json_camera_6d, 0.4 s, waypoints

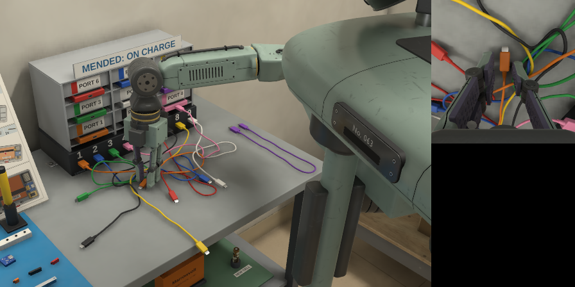R -161 75 1242, -4 88 47, -91 -23 34, 23. Base. Camera 737, 2 -85 -52
{"arm": {"position": [-0.161, 0.075, 1.242], "rotation": [-0.412, 0.413, -0.812, -0.910, -0.230, 0.344], "gripper": 0.023}, "base": [0.000, 0.000, 0.000]}

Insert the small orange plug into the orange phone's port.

{"arm": {"position": [-0.159, 0.074, 1.246], "rotation": [-0.397, 0.426, -0.813, -0.917, -0.220, 0.333], "gripper": 0.023}, "base": [0.000, 0.000, 0.000]}
